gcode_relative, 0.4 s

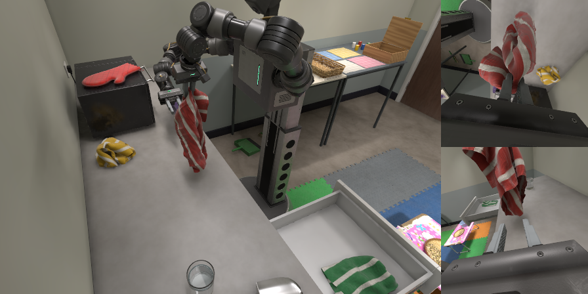R 501 -20 1114, 0 96 -29, 100 0 0, 36. L 500 175 1290, 2 -29 -96, 100 1 2, 12. Camera 766 1016 1739, -33 -70 -63, -90 43 0

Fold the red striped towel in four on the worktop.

T1 G91 G1 X-0.2 Y12.5 Z-22.4
T2 G91 G1 X0.0 Y0.5 Z52.1 A-3.9 B-0.5 C0.5 S7.4
